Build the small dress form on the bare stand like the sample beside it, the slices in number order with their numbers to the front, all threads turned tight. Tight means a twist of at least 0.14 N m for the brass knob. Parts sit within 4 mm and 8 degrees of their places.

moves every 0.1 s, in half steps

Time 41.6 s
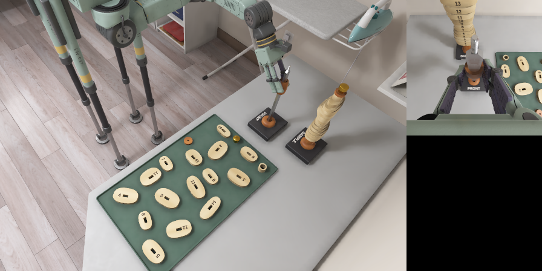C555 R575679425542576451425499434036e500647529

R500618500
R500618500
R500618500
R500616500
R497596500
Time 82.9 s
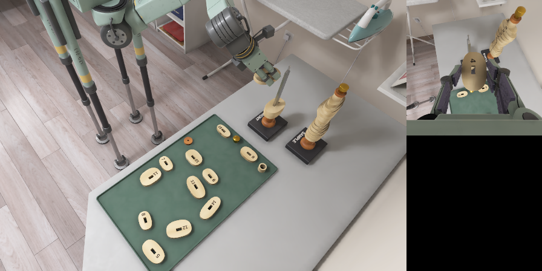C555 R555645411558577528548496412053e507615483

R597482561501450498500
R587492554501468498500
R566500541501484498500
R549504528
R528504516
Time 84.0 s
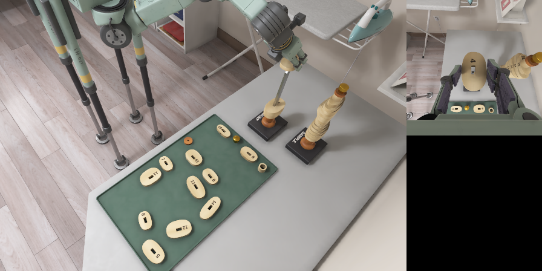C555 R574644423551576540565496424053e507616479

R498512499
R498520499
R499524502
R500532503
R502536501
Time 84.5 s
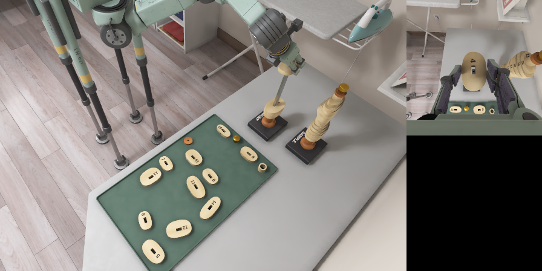C555 R574649423551576540566495425053e508618480

R501538498
R498540499
R500552500
R500566500499500502500
R500582500
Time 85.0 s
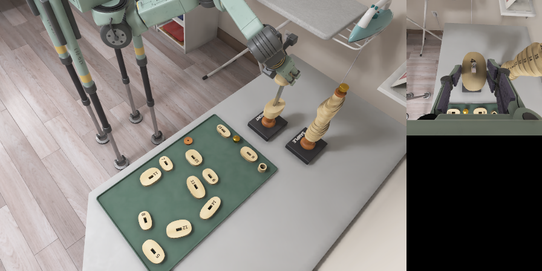C555 R574662423551576540566495425053e511624482

R498596499
R500610500e520558510
R500612500
R500598500
R498570499
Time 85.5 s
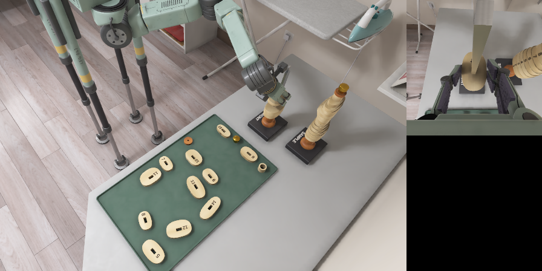C555 R574688423551576541566496425053e515636484

R498546499
R498528499
R500512500
R500506500500500500513
hold
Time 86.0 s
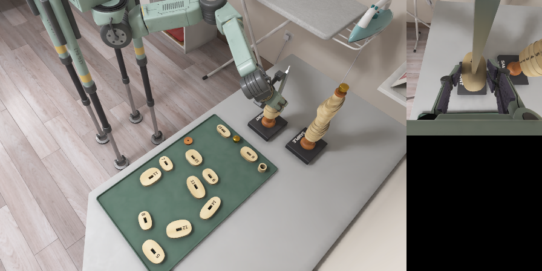C555 R574695423551576540566496425053e516640484

hold
hold
hold
hold
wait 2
R482494484
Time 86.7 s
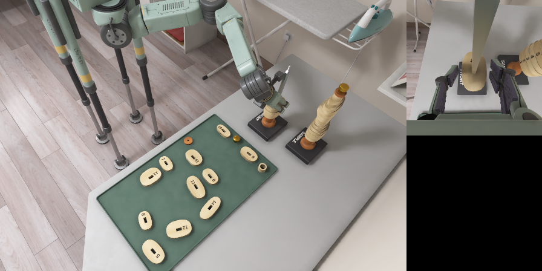C555 R574695422551576540566496425066e516640484

R463488465500504500500
R441482442500514500500e493464470
R427484427500522500500e491458466
R418488415500534500500
R411494402500546500528
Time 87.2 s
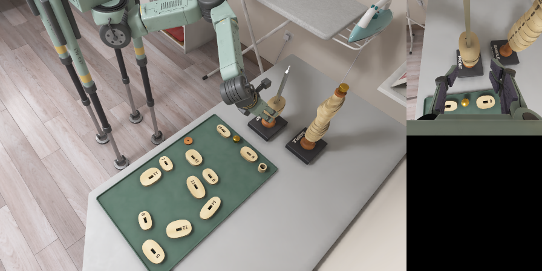C555 R559692408557576532554495416066e515634477

R413500399500556500500
R415504400500562500500
R420510403500568503500
R422514403500572503500
R427516407499572502500
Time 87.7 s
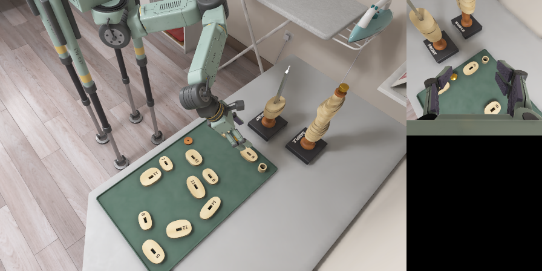C555 R538693382565576498501496400093e514633471

R429516411500572500500
R429516411500572500500
R431516412499572502500
R429516411499572502500
R429516411499574502500
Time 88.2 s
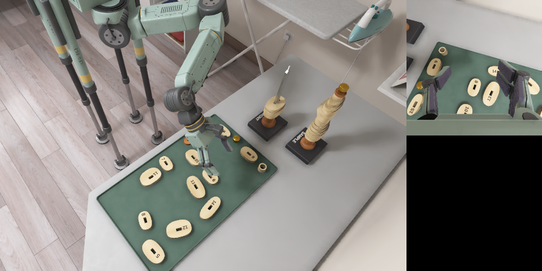C555 R519697359551576460441496419094e515637469

R429516411500572500500e505524484
R431516412499572502500e502522477
R428516412499572502500
R428516412499574502500
R428516412498574499500
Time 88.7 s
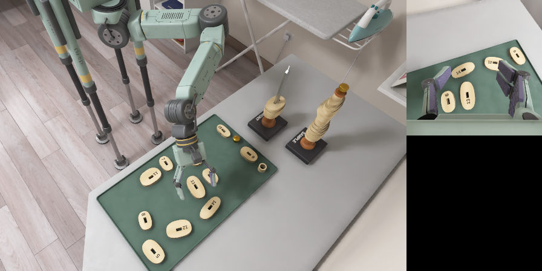C555 R500701337517577438405496470094e515643461

R430516413498572499500
R428518412499572502500
R430518413499572502500
R430524416500572500500
R430530416500572500500
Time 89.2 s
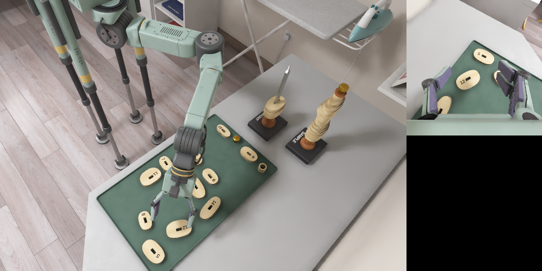C555 R482705315477577440405496532094e511656441

R433538423500566500500
R445544437498554499500
R459544458498538499500
R476540475498524499500
R491528488
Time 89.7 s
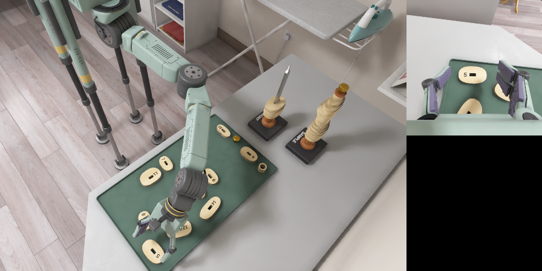C555 R469716301453577456428496569094e496669418

R501514496
hold
hold
R500500500
hold
hold
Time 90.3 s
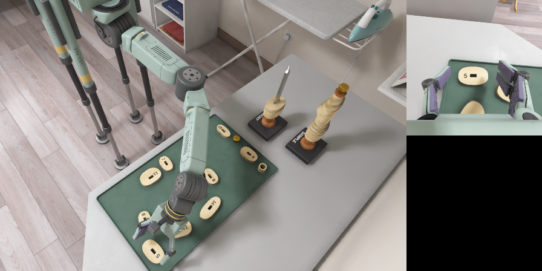C555 R469718300453577456428496570094e495670418

R500514500499502502500
R502530501
R503540500
R503540500
R500532500
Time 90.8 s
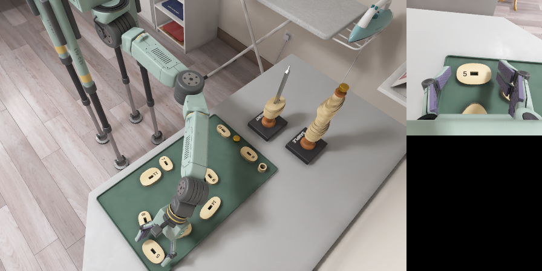C555 R469726300452576456429496570094e494674417

R500524500
R500512500
R502506501
R502502501
R500502500500500500477
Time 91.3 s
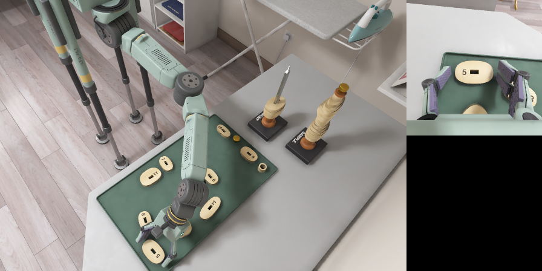C555 R469728300452576456429496570094e494675417

hold
hold
hold
hold
hold
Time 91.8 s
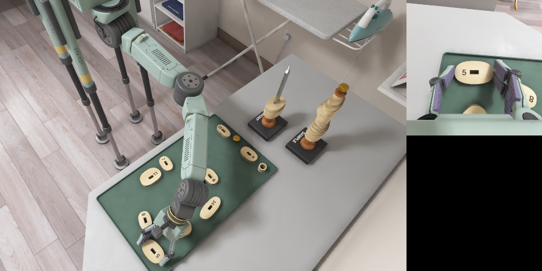C555 R469728300452576456429496570079e494675417

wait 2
R502478501
R504454505500498500500
R514428515500494500500
R521418528500492500500
R535412541500488500500
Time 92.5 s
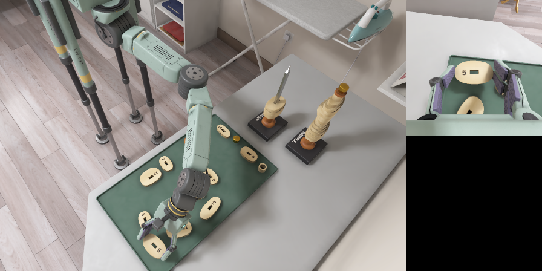C555 R472716303454576454426497567079e499669422

R542414551500484500500
R552420558502480501500
R555426563500478503500
R559428568500476503500
R558434570500478500500
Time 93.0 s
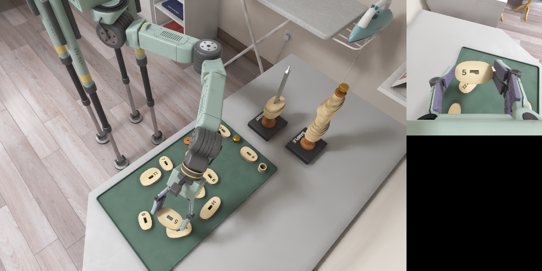C555 R484696318463576446415496553079e511658441

R564436572500476500500
R564440572500476500500
R564444575502474501500
R566444576502474501500
R564444575502474501500
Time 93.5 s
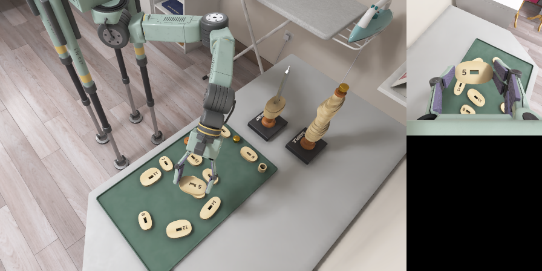C555 R501680337476576439406496533079e517647464

R566446576500472500500
R564448575500472500500
R569446578500470500500
R567448577502470501500
R567450577502468501500
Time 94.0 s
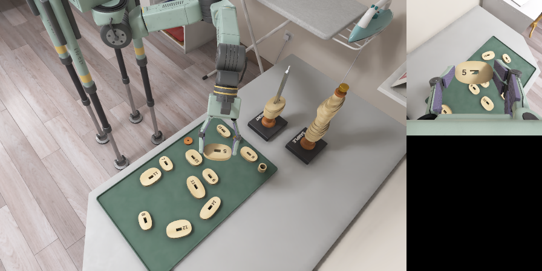C555 R518666357492576435400496507079e515638485

R566452576500468500500
R567454577500468500500
R568456580500466500500
R571456582500464500500
R569460581501462498500
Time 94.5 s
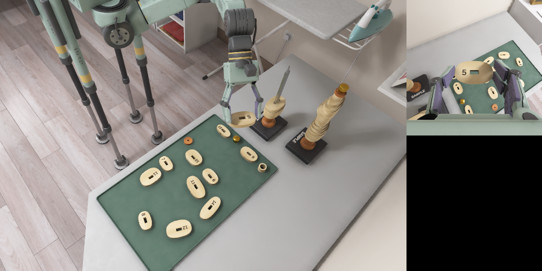C555 R535654377512576436403496477079e509630503

R569462581503462500500
R571466582502462501500e477488545
R573468586500464500500e485508541
R572478585500468500500
R573480586500472500500
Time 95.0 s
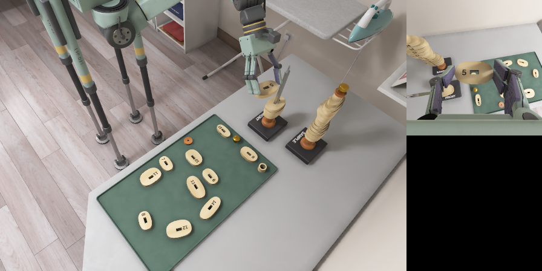C555 R553646399531576443415496448079e503627514

R575484587500476500500
R572490585501480498500
R566498579501486498500
R557502567500492500500
R545504553500496500500
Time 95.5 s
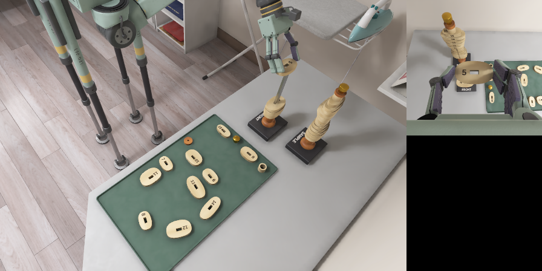C555 R571644419539576448424496436079e500628522

R533504537
R517502520
R507502508
R502500504500498500500
R502500501
